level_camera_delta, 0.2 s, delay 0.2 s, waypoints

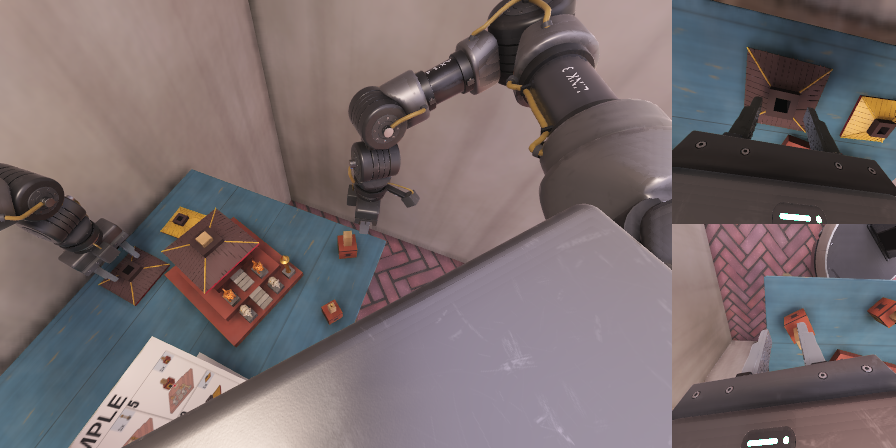R 69 599 379, 0 100 0, -15 0 -99, 36. L -515 659 293, 0 100 0, 44 0 90, 58. Base. Camera 717, 0 85 53, 100 0 0

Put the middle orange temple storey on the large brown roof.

R469503487500477500500 L499498500500501500500 B500500500
